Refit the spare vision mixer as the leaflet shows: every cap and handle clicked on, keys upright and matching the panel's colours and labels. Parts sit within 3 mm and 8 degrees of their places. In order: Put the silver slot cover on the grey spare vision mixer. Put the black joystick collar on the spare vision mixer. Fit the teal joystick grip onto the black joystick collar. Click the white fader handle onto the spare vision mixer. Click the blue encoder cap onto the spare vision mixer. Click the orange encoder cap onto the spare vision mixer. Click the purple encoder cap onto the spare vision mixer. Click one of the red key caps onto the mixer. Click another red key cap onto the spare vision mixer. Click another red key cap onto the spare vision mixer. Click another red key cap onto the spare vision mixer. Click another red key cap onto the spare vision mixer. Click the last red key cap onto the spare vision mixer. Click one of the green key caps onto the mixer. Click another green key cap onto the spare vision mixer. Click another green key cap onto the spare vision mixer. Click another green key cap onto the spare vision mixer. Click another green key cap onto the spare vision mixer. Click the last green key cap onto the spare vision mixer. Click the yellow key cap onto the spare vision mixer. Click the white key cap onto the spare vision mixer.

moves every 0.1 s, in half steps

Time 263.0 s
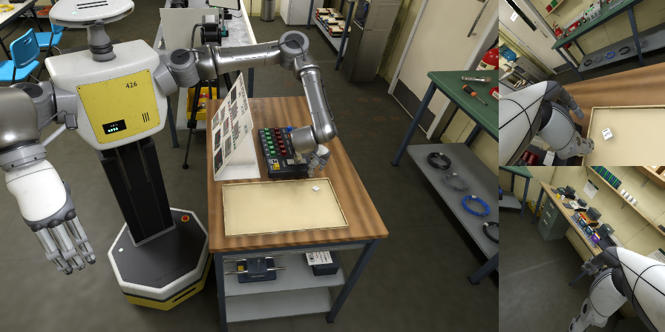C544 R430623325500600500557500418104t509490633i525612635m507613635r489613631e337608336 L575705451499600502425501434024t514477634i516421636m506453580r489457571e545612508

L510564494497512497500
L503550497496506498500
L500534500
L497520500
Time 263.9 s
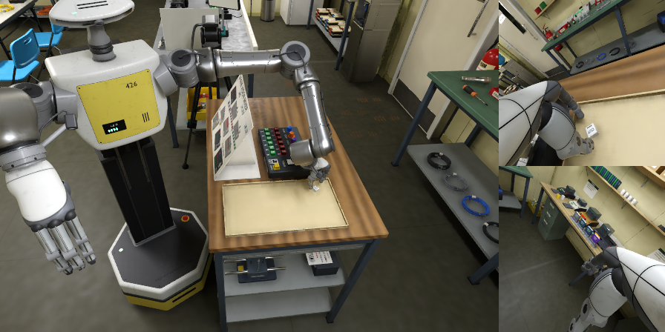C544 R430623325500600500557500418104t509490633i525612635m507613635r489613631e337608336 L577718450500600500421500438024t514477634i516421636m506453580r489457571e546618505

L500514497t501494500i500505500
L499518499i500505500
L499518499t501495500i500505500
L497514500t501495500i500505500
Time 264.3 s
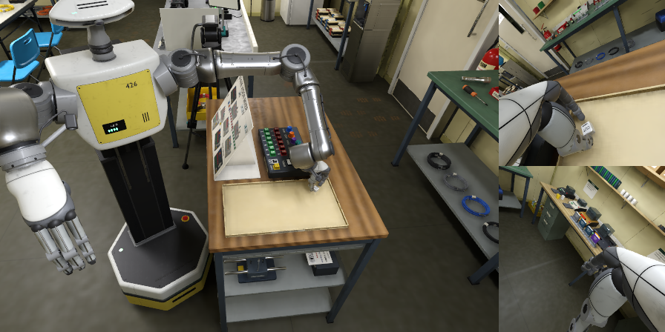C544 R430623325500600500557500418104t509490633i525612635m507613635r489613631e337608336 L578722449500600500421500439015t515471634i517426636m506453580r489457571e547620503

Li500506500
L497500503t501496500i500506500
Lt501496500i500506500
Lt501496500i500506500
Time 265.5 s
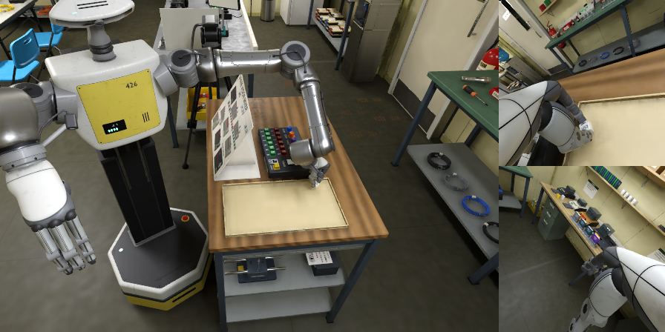C544 R430623325500600500557500418104t509490633i525612635m507613635r489613631e337608336 L576715451501600500426500433004t516464634i517435635m506453574r489456565e546617505

L470436524501446501500t505463482m500500497r500499497
L466444528500436500500t505463482m500500497r500499497
L463452528503432500500t505463482m500500497
L463462530504432502500t504464483m500500497r500499498e500496492
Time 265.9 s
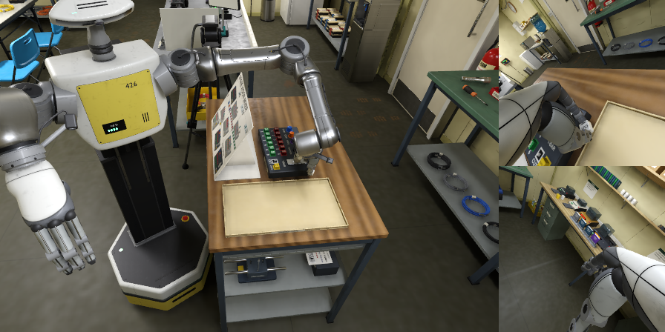C544 R430623325500600500557500418104t509490633i525612635m507613635r489613631e337608336 L570703456501600500461501408004t516464634i517435635m507453570r489455562e546614507

L463468530503430500500t504464483m500499497e500498497
L463472530501430501500t504464483r500498499e500502506
L461476532503430503500t504463483e499504511
L461480532503430503500t504463483e498500518
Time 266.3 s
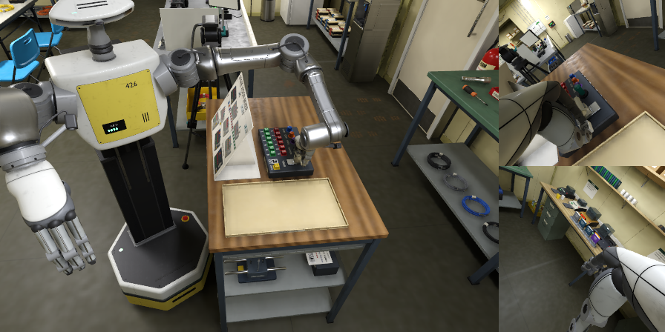C544 R430623325500600500557500418104t509490633i525612635m507613635r489613631e337608336 L562698462500600502511502401005t516464634i517435635m507452568r489453560e545613509

L461484532501430501500t504464483
L461488532501430501500t504464483
L463492533501430501500t504463483
L463496530500430503500t504463483
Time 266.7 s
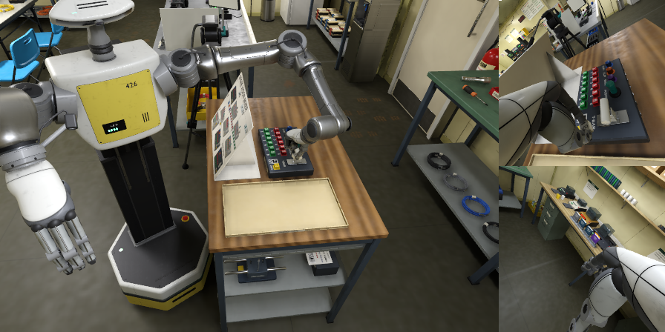C544 R430623325500600500557500418104t509490633i525612635m507613635r489613631e337608336 L554695468500600502558502418005t516464634i517435635m507452568r489453560e544612517

L461498532501430504500t504463483
L463502533500428503500t504463483
L463506533500428503500t504464483
L461514532500430503500t504464483
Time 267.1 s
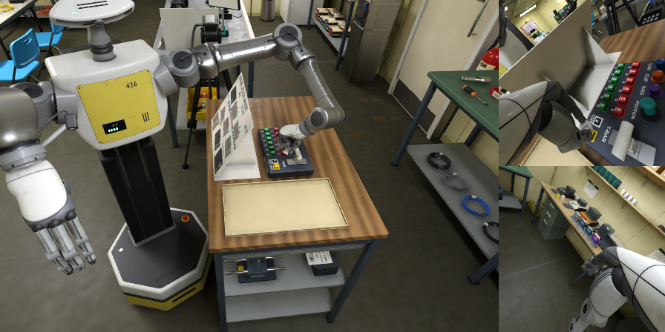C544 R430623325500600500557500418104t509490633i525612635m507613635r489613631e337608336 L546696475497600502590503457005t516464634i517435635m507452568r489453560e540610529

L463522530500432503500t504463483
L466532528499438501500t504463483
L470540527499446501500t504463483
L478546520499460501500t504464483
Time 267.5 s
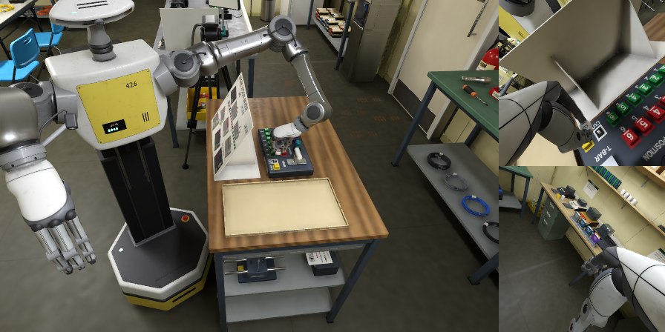C544 R430623325500600500557500418104t509490633i525612635m507613635r489613631e337608336 L540703480496600501600504501005t516464634i517435635m507452568r489453560e535607539

L487544512499474501500t504464483
L491534505497486500500t504463483
L494522503t504463483
L496510501t504463483
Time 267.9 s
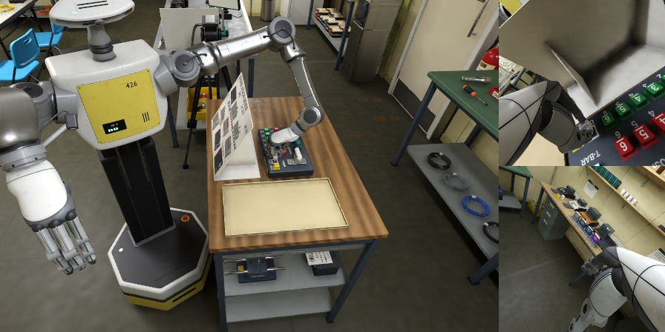C544 R430623325500600500557500418104t509490633i525612635m507613635r489613631e337608336 L538711481495600500599505513005t516464634i517435635m507452568r489453560e535609540

L497502503500500500500t504464483
Lt504464483
Lt504463483
L497498500t504463483
L497500497499498499500t504463483
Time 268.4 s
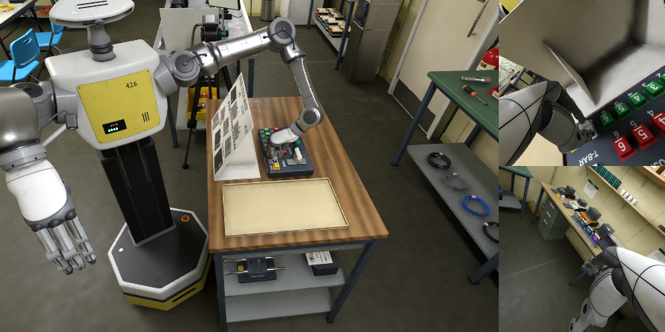C544 R430623325500600500557500418104t509490633i525612635m507613635r489613631e337608336 L538711482495600500599505513005t516464634i517435635m507452568r489453560e535609540

L497502494t504464483
L499504496500498497500t504464483
L499506499t504463483
L497508500t504463483
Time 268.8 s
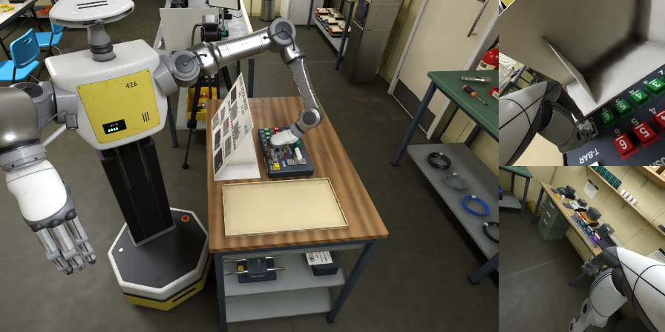C544 R430623325500600500557500418104t509490633i525612635m507613635r489613631e337608336 L538712481496600499599504515005t516464634i517435635m507452568r489453560e535610539

L496512501t504463483
L497514503t504464483
L499514501t504464483
L497512500t504464483
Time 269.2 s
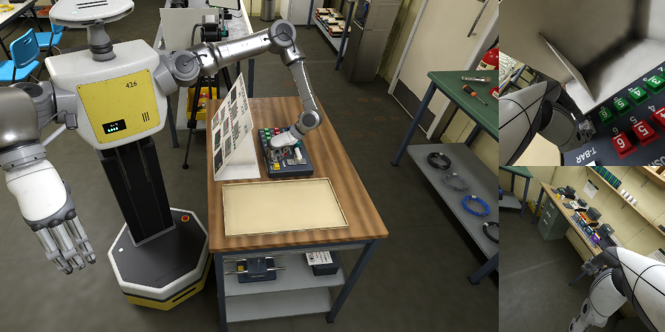C544 R430623325500600500557500418104t509490633i525612635m507613635r489613631e337608336 L538714481497600499599504515005t516464634i517435635m507452568r489453560e536611539

Lt504464483
L497506500t505463483
L497500500t505463483
L497494500t505463483
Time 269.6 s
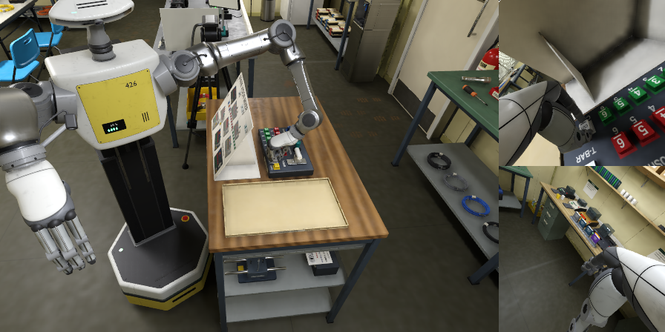C544 R430623325500600500557500418104t509490633i525612635m507613635r489613631e337609336 L538714481497600499599503515005t516464634i517435635m507452568r489453560e536611539

L497490500t505464483
L497492500t505464483i507536481
L497496500t505464483
Lt505464483
